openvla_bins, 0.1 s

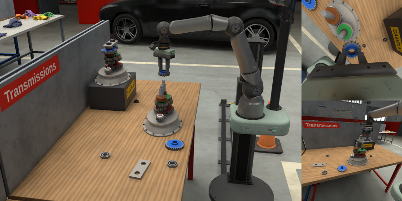R 72 -165 1865, 2 92 40, -77 -24 60, 33. Camera 863, -2 -92 -39

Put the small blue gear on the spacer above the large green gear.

127 133 116 128 128 129 0
